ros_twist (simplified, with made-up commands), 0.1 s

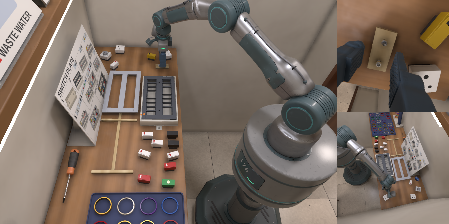R 219 -709 891, -4 -8 -100, -38 -92 9, 41. Base. Camera 666 271 1731, -29 -58 -76, -91 42 4

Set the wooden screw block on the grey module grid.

twist: {linear: {x: 0.003, y: 0.000, z: -0.027}, angular: {x: 0.00, y: 0.00, z: 0.00}}
gripper: {position: 0.041}
cmd_vel: {linear: {x: 0.000, y: 0.000}, angular: {z: 0.00}}
